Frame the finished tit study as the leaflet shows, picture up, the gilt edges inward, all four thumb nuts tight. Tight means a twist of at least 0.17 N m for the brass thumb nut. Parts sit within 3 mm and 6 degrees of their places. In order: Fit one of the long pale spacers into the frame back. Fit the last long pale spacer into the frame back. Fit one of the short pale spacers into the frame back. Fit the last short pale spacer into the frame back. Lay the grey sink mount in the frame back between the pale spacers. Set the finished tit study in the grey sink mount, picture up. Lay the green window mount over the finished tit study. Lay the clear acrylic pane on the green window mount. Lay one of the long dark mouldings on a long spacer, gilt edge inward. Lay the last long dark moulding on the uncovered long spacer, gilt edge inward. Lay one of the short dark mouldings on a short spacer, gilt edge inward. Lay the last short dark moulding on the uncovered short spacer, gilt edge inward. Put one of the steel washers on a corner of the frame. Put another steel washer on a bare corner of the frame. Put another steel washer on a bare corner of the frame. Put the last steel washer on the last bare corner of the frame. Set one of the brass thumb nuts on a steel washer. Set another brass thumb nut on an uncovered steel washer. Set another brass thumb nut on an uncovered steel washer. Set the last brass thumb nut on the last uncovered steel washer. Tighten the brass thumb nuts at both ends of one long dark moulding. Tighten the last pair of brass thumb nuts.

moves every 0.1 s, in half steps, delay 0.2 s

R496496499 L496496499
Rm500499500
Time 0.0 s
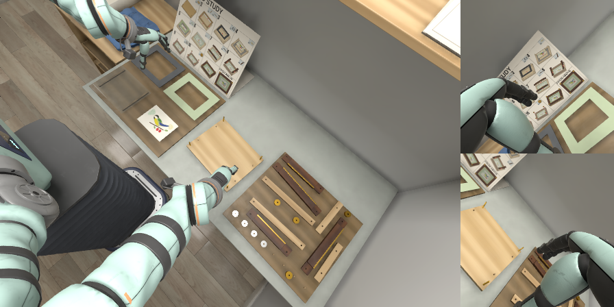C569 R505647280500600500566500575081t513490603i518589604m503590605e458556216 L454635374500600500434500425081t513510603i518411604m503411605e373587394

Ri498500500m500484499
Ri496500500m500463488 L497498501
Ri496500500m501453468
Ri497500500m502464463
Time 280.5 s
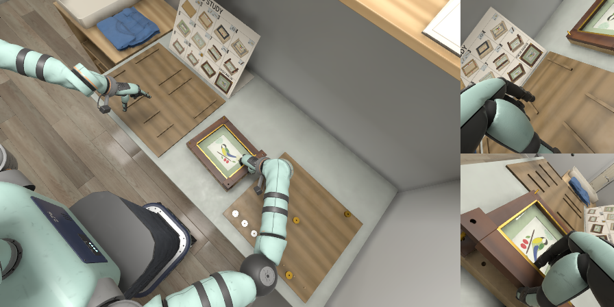C569 R532701308500600499432501574016t513518604i512558606m505537553e530646224 L429678361500600500420500439060t513510603i513411604m505464562e340609347

R499506494506500499500
R499504494504500498500
hold
R499500497
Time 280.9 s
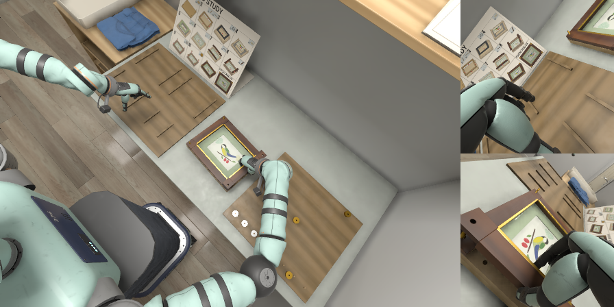C569 R532702308501600501432500574016t513518604i512558606m505537553e530647223 L429678361500600500420500439060t513510603i513411604m505464562e340609347

R499502497
R498502499
R498502499
R498502499499498502500
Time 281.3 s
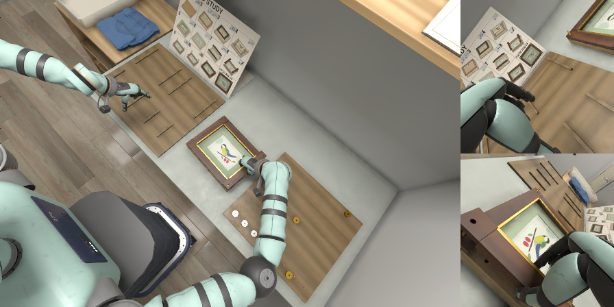C569 R532703308501600501432500574016t513518604i512558606m505537553e530648223 L429678361500600500420500439060t513510603i513411604m505464562e340609347

R498502499498498503500
R499500497499502502500
R501498496
hold
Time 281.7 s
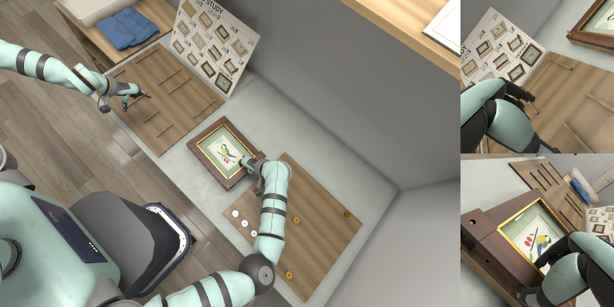C569 R532704308499600500432500574016t513518604i512558605m505537553e529648224 L429678361500600500420500439060t513510603i513411604m505464562e340609347

R498496499
hold
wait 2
R499506497
R499516497502498501500t500513497m500501499
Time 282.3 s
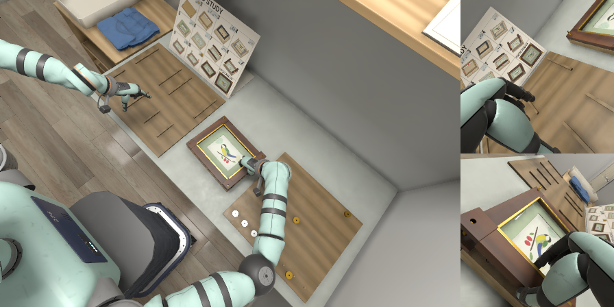C569 R532704308500600500433500574016t513518604i512557605m505537553e529648224 L429678361500600500420500439060t513510603i513411604m505464562e340609347

R499516497
R499512497
R498508499501500498500
R498504499t500510498i502490497
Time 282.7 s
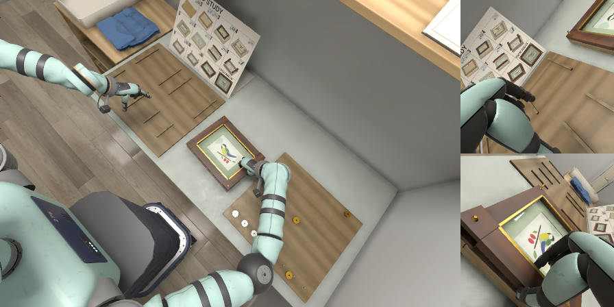C569 R532708307499600500432499573017t513518604i512558606m505538553e528651224 L429678361500600500420500439060t513510603i513411604m505464562e340609347

R499502497t500503499i501497499
Rt500499500i500501500
Rt500499500i500501500
Rt500498500i500502500
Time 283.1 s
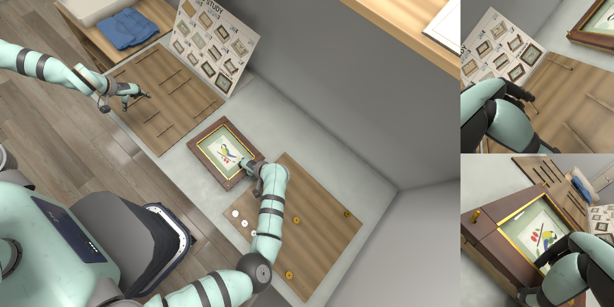C569 R532709308500600501432499573020t513517604i513560605m505538553e528651224 L429678361500600500420500439060t513510603i513411604m505464562e340609347

Rt500498500i500502500
Rt500494500i500507500m500499502
Rt500496500i500506500m500499505
Rt500498500i500504500
Rm500500505
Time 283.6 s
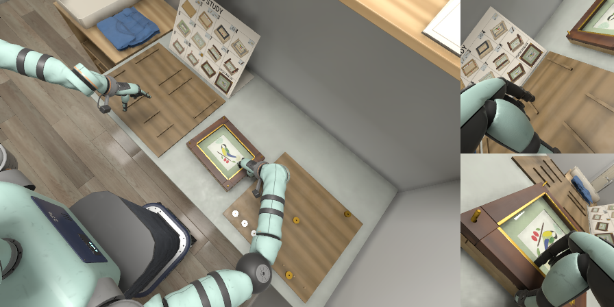C569 R532709307500600501432499573026t513512604i513566605m505537556e528651224 L429678361500600500420500439060t513510603i513411604m505464562e340609347

Rm500500505
hold
Rm500500503
hold
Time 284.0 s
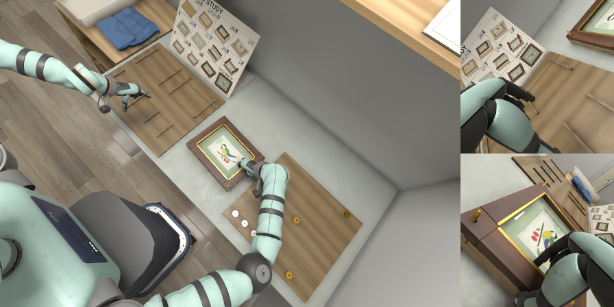C569 R532709307500600501432499573026t513512604i513566605m505537561e528651224 L429678361500600500420500439060t513510603i513411604m505464562e340609347

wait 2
R498476499
R498454496t500503500i500497500e511474495
R497440491500502500500e517464485
R496436478500506500500t501507499i501493499m500500499
